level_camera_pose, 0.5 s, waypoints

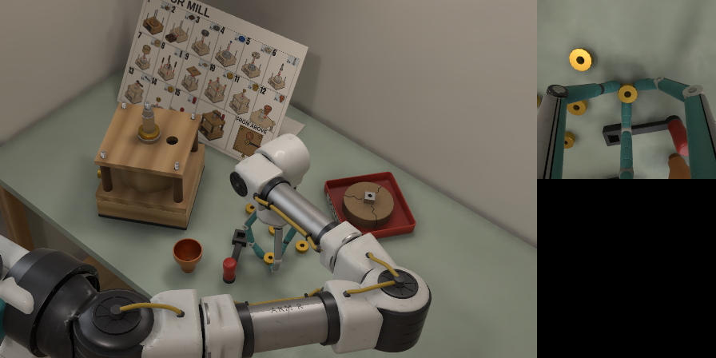R 91 1260 935, 0 100 0, -81 0 -59, 24, tips 0 -17 199, 17 9 199, -17 10 199. Camera 1272, 5 74 67, 100 -7 0
R523815484500600500419500441024t500500500i500500500m500500500

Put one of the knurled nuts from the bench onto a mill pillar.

R522812484499600500423500436007t500512495i483491494m517490493
